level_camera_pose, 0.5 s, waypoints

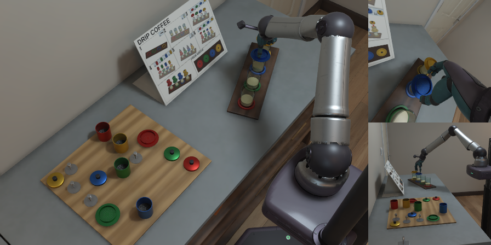R 321 1179 1272, 0 100 0, 29 0 96, 67, tips 15 6 125, 24 88 126, 6 88 125, -10 39 64, -21 39 58. Base. Camera 2180, 0 80 60, 100 0 0
R580795568500600500529500596067t500500500i500500500m500500500r500500500l500500500 B500500500

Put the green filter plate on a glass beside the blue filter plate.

R553790536500600500504500600067r500501501l500500501
